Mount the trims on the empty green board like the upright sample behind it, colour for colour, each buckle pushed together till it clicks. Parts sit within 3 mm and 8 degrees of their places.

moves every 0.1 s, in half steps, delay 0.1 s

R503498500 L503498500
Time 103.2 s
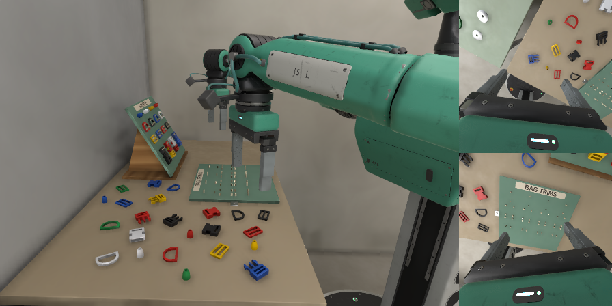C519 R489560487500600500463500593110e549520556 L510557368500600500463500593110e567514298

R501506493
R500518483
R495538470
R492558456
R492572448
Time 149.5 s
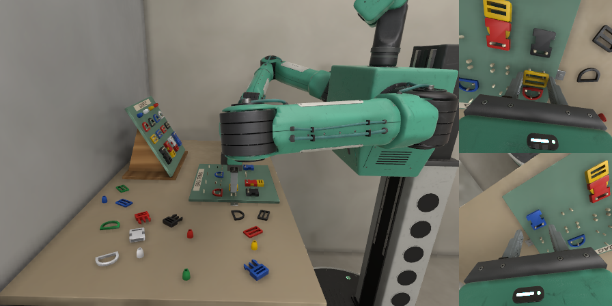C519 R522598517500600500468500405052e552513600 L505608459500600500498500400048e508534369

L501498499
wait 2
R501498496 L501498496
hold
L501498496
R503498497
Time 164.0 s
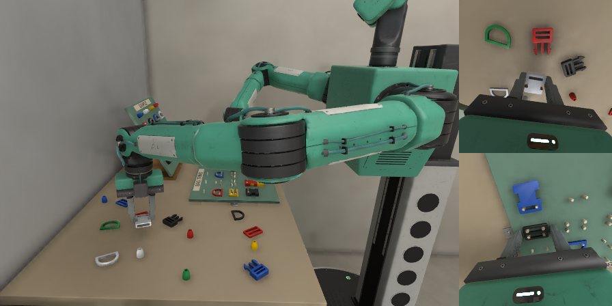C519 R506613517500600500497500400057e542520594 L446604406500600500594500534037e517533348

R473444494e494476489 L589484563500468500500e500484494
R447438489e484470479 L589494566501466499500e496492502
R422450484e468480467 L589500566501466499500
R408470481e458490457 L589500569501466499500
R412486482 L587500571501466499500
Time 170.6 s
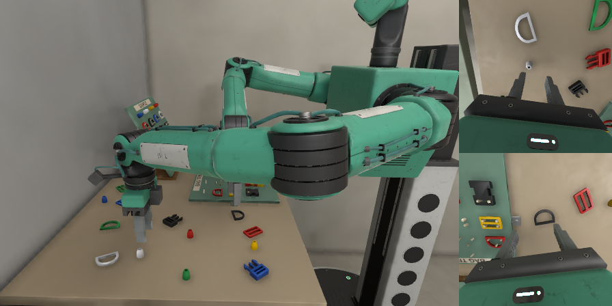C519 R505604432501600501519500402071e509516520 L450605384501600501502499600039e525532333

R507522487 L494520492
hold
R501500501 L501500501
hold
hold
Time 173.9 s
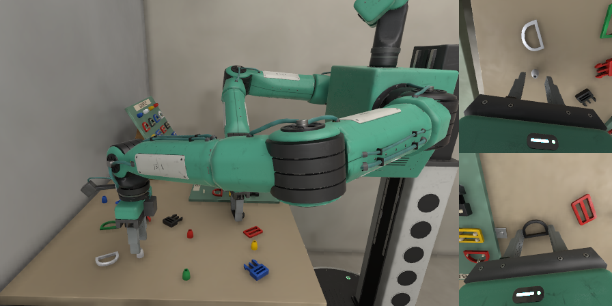C519 R506614428500600500519500402049e508523514 L448609382500600500502500600039e525535334

R492444537500456500500
R491458544500440500500
R493474543500430500500
R492484540500426500500
R491488541500426500500e504496540
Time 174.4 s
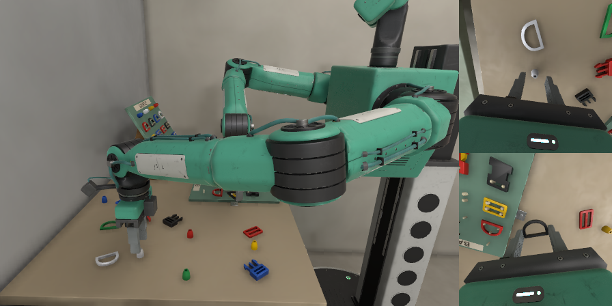C519 R504602437500600500558500418049e509517524 L448609382500600500502500600039e525535334

R490492543500428500500
R491494544500426500500
R493494543500426500500
R491496544500426500500
R491498544500426500500
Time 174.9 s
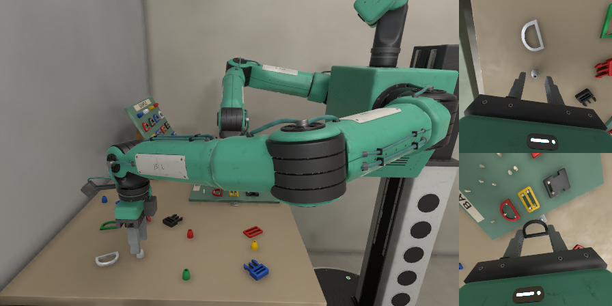C519 R501600448500600500596500474049e510516536 L448609382500600500502500600039e525535334

R491498544500428500500e508502538
R491498544500428500500
R493498543500426500500
R491500541500426500500
R490502543500426500500
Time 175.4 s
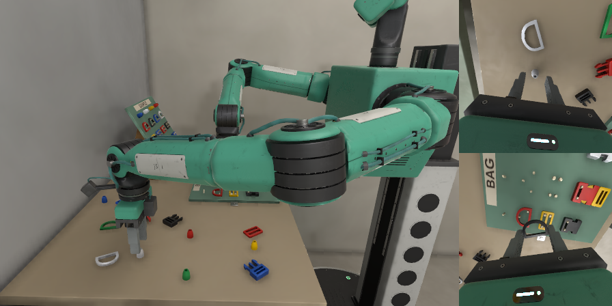C519 R498600459500600500591500540049e513517547 L448609382500600500502500600039e525535334

R491504544500426500500e512506539
R493504543500426500500e512504536
R491504541500426500500e512504534
R491508541500428500500
R491514541500432500500
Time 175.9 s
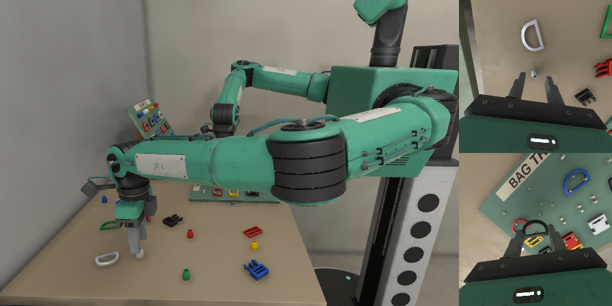C519 R495601470500600500545500589049e516519556 L448609382500600500502500600039e525535334

R492520540500440500500
R494524530499460501500
R496524518499482501500
R500516508501494501500
hold
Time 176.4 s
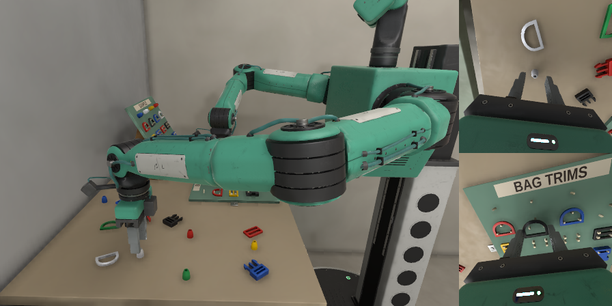C519 R493607479500600500503500600049e519523563 L448609382500600500502500600039e525535334

R503498500500500500500
hold
R501498501 L501500501
R501504501 L503510500
R501510501 L503522500
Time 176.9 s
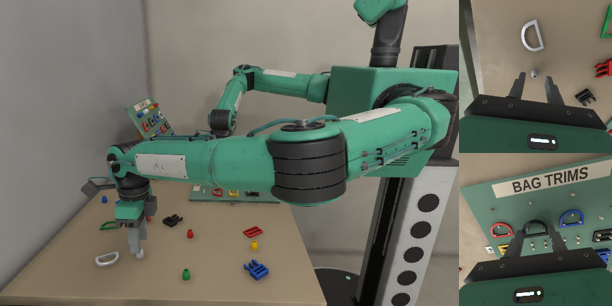C519 R493608479500600500502500600049e518523563 L448609382500600500502500600039e525535334

R501514501 L503526500
R501516501 L504522501
R501514501 L504514501
R501510501 L501506501
R501504501 L501502501
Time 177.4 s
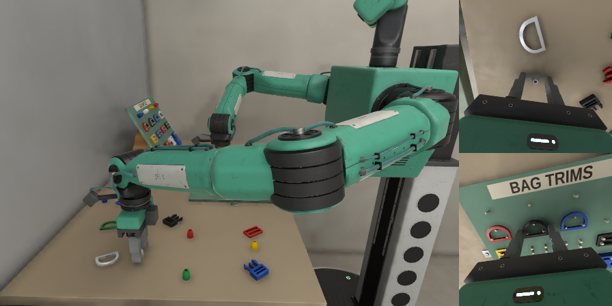C519 R493612479500600500502500600049e518525563 L449615382501600500502500600039e525538334

hold
hold
L501496501499500501461
hold
hold
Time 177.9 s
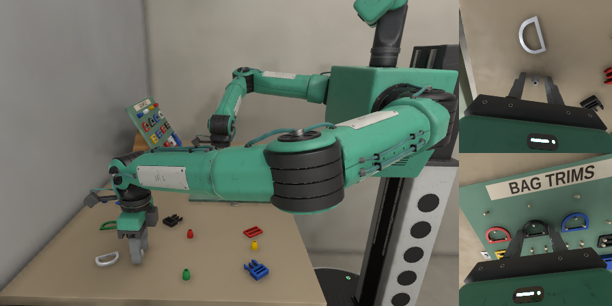C519 R493613479500600500502500600049e518526563 L449615382500600500502500600036e525538334

L503498500
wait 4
R503500500
L501498499
hold
hold
hold
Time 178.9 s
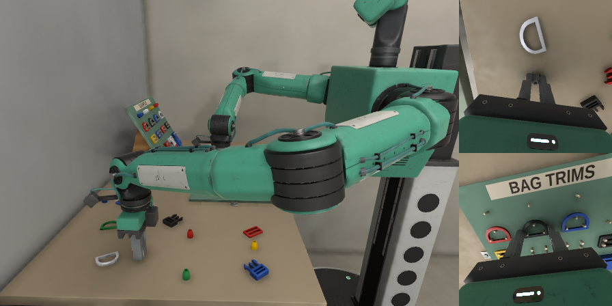C519 R493613479500600500502500600049e518526563 L449615381500600500502500600015e525538334

R501498501500500500510 L503478503e496488504
R501498501500500500508 L504458507e499474501
L512438531
R504496501 L523436560
R504478501 L529448586
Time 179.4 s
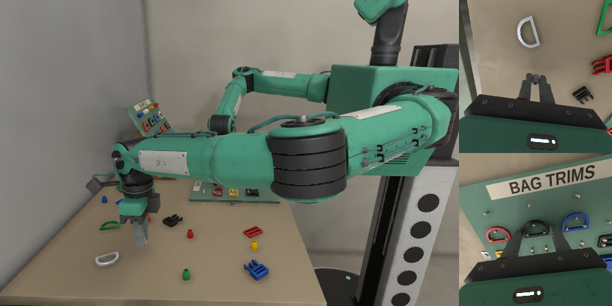C519 R493613479500600500502500600057e518525563 L450606386500600500502500600015e525534334

R510458498 L532468600
R538444484 L535484605e471494542
R569444469 L538492605e470496546
R588456457e492470473 L538498605e469498553
R598474452e486478459 L537500604e469502556
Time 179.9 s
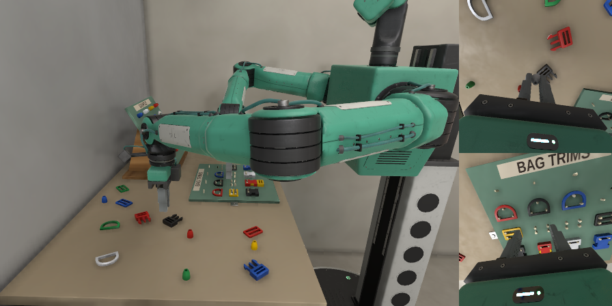C519 R503601475500600500502500600057e518520562 L459600412500600499502501600015e520530342

R602486451 L535498602e469502562
R602490451 L535498605e469504564
R596494454 L535498605e471504571
R587494458 L537498604e473502571
R566496469 L537500604e475508576
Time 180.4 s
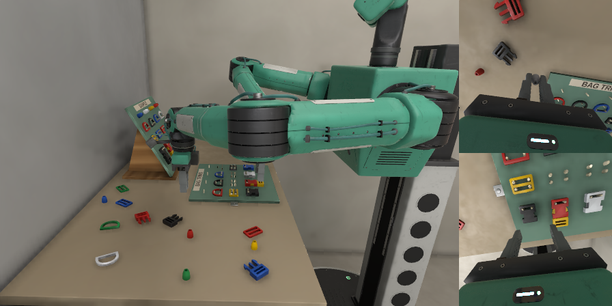C519 R529598461499600500502500600057e514515550 L468600440500600499502501600015e512530358

R542494479 L535500605e479506577
R522498491 L537504604e479508583
L537508604e484508587
L533514595
L529520583
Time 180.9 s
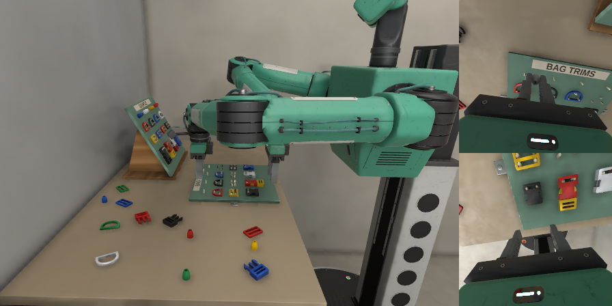C519 R536597458500600500502500600057e512515542 L477602468500600499502501600015e506531380

L520524555
L511522527
L504512507
L504504501
hold
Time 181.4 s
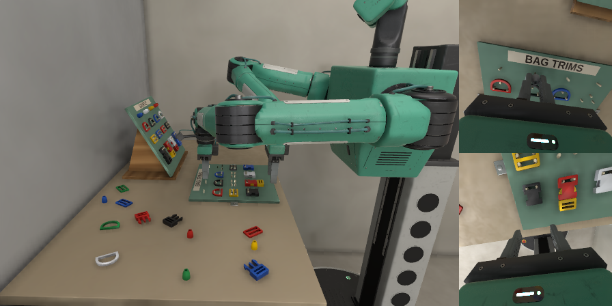C519 R536597458500600500502500600057e512515542 L480607478500600500502500600015e505535391

L501498499
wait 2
R503500497
hold
R503500497 L503498497
hold
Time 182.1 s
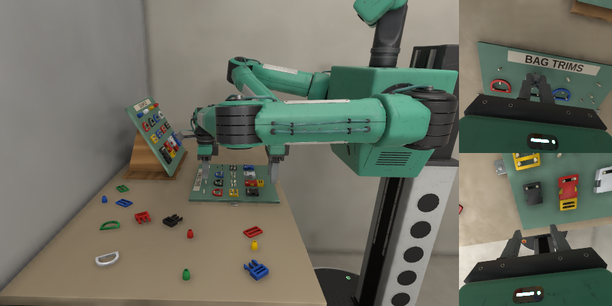C519 R536598458500600500502500600057e512515542 L480607478500600500502500600015e505535391

R501498499 L501498499
hold
L501502499
L503508500
L503514500
L501516501
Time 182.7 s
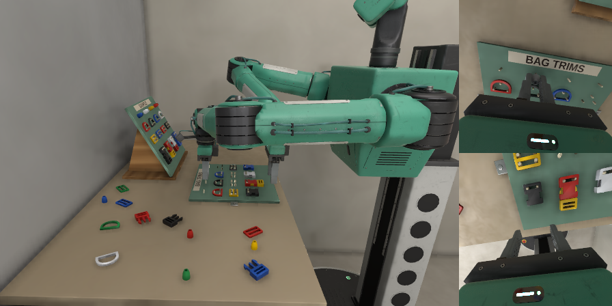C519 R536598457500600500502500600057e512515542 L480608478500600500502500600015e505536391

L500518500
L501516499
L501512499
hold
hold
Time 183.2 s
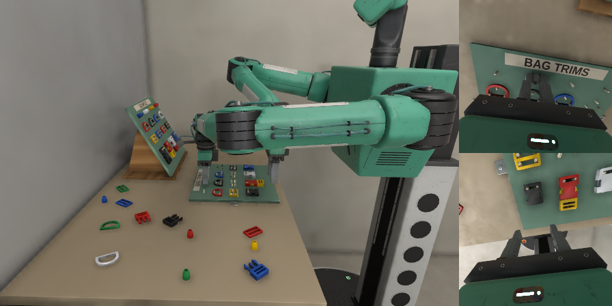C519 R536598457500600500502500600057e512515542 L480612478500600500502500600015e506539391

hold
hold
R501500499500500500514 L501500499500500500510
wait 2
R503498500
R500498492500502500500 L501486499
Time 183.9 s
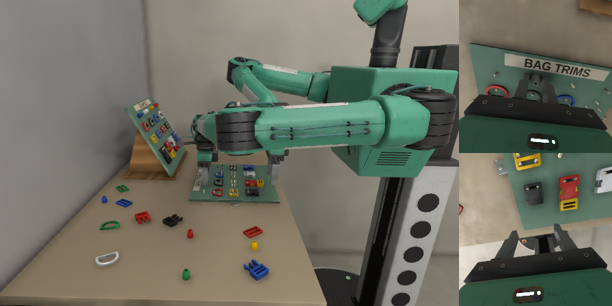C519 R536598457500600500502500600071e512515542 L480613478500600500502500600025e506539391

R492498476500504500500 L500464497e499478499
R483500454500516500500 L487450479500506500500e500470483
R476502430500534500500 L466446448500518500500e502470458
R470504413500548500500 L447454425500530500500e504476446
R468504406500552500500 L438470411500542500500
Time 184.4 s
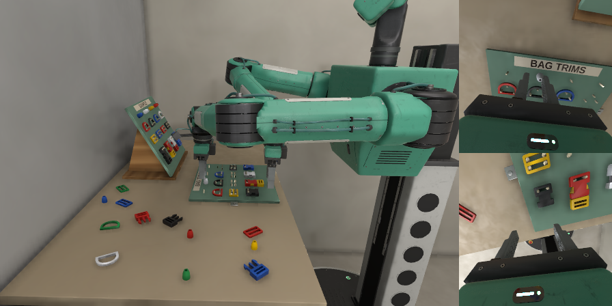C519 R533598448500600500515500599071e510516533 L476604473500600500508500600025e506533387

R467504407500554500500 L434484410500548500534
R468508409500554500500 L435494408500550500500
R468508409499554501500 L434496410500552500500
R468512409499554501500 L434498410499552501500e509498462
R470520416499550501500 L434502410499552501500
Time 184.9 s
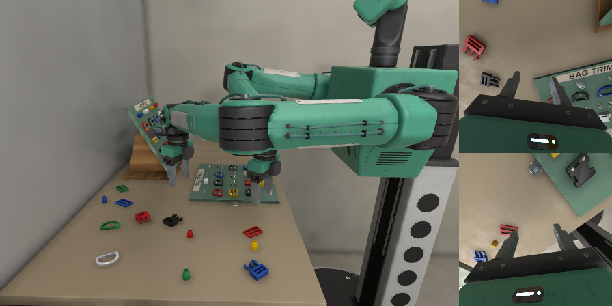C519 R522600421501600500565499576071e509521507 L457600446500600501553499585059e508532369

R473528430499540501500 L436504411499550501500
R480530451499528501500 L440514415499548499500
R491528475 L444524425499542501500
R497520492 L458530443499530501500
R500508500499500501500 L477530467499514501500
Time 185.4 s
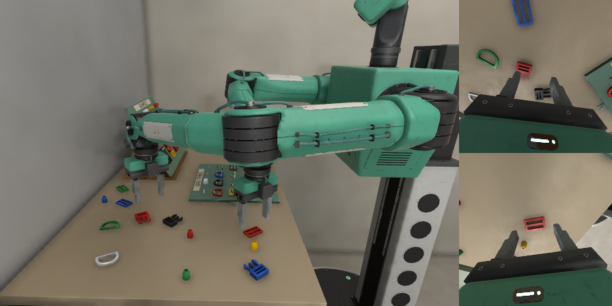C519 R517607407501600500583499556071e510527496 L441604425500600501582499557059e510535364

L491522489e497510509
L500510497
hold
hold
hold
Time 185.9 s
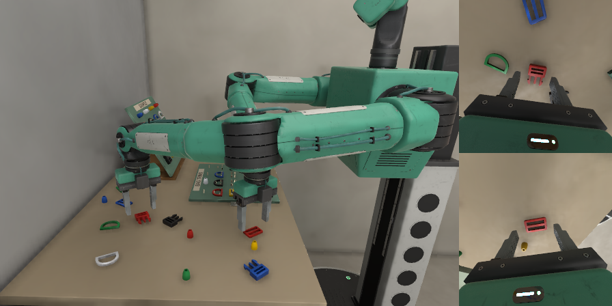C519 R517608407500600500583500556071e510528496 L438609421500600500585500552059e510537364

hold
hold
R502498504 L503498506
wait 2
L503496503
hold
R503500503
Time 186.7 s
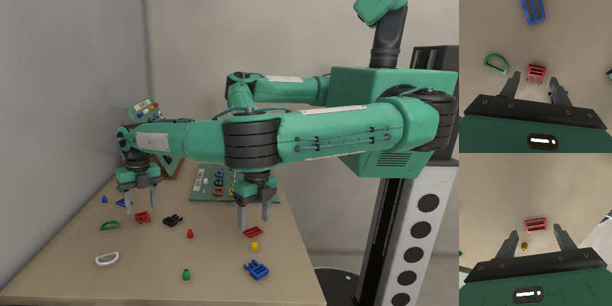C519 R517609407500600500583500556071e510528496 L438609421500600500585500552059e510537364

R503510503 L501498501
R502522504
R500526503
R500522503
R503516503
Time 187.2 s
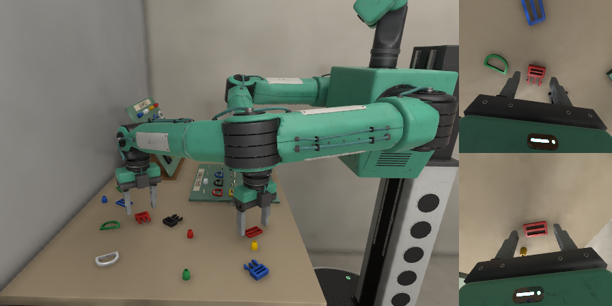C519 R517613407500600500583500556071e510530496 L438609421500600500585500552059e510537365

R503508503
R501502501
hold
hold
R501498501500500500460
R501498501500500500460
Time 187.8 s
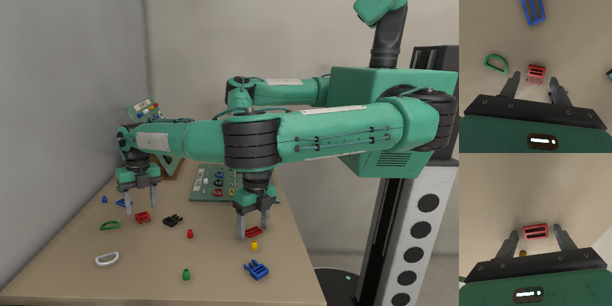C519 R517615407500600500583500556071e510531495 L438609421500600500585500552059e510537365

R501498501500500500460
R503498503500500500460
R503498503500500500490
R501498501500500500490
R501498501500500500490
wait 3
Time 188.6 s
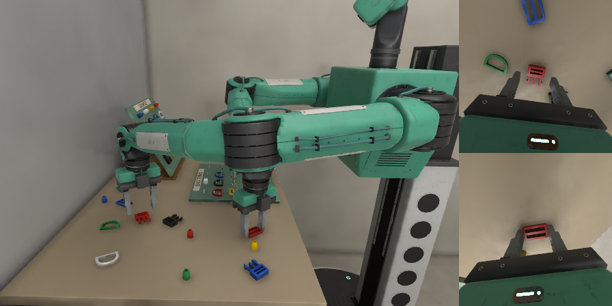C519 R517615407500600500583500556048e510531495 L438609421500600500585500552059e510537365

hold
R501478501
R500456508
R498440537500494500500e492458540
R495438567500486500500
R491450591500476500500
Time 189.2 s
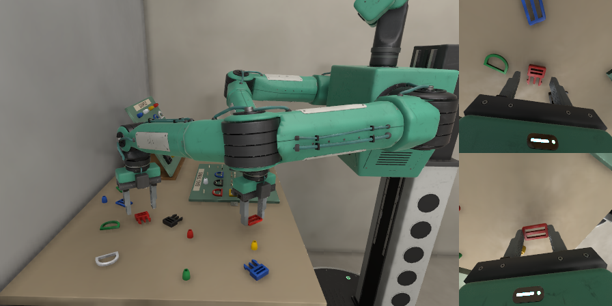C519 R516606412500600500581500559048e510526499 L438608421500600500585500552059e510536365

R490472606500468500500
R487484612500466500500
R489494611501464499500
R489498611503462500500
R487498612501464501500
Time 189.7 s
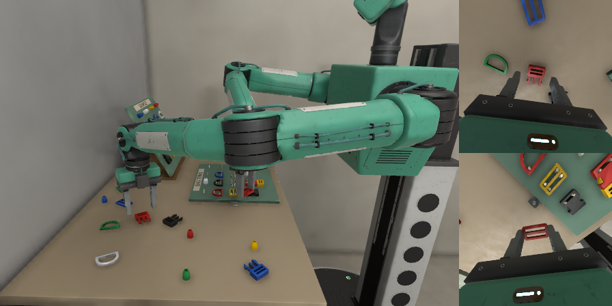C519 R513600440500600500560500580048e508520527 L438609421500600500585500552059e510536365

R487498612500464500500e524490608
R489500611500464500500
R489500611500464500500
R487500609500464500500
R487504609503464500500
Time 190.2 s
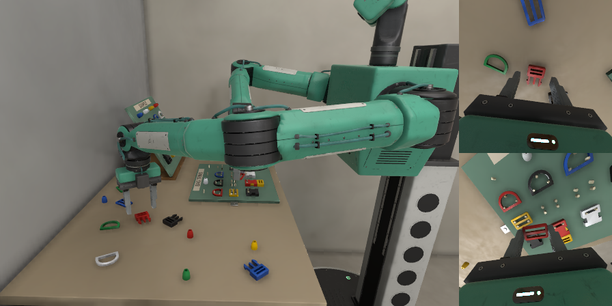C519 R509600470500600499529501596048e516518556 L438609421500600500585500552059e510536365

R489508608503464500500e549498588
R488516599500470500500
R491524585500478500500
R494530558501488501500
R498528528
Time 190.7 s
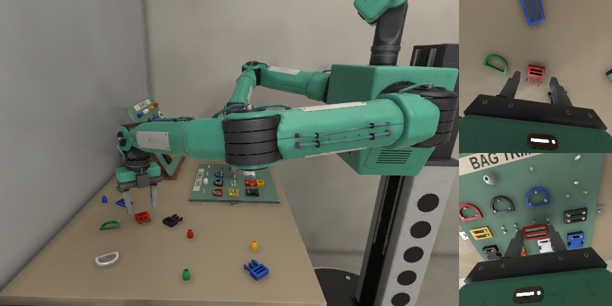C519 R506605496500600499503501600048e529519579 L438609422500600500585500552059e510536365

R500516508
hold
R501498499500500500500
hold
L501500501
R501504499500498500500 L499512504
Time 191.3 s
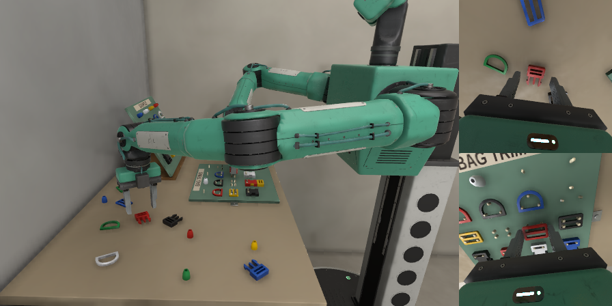C519 R506608498500600500502500600048e531522582 L438609422500600500585500552059e510536365

R500512497 L497524509
R500516497 L499526507
R501516499 L500520503
R503512500 L503514500
R503510500 L504508498
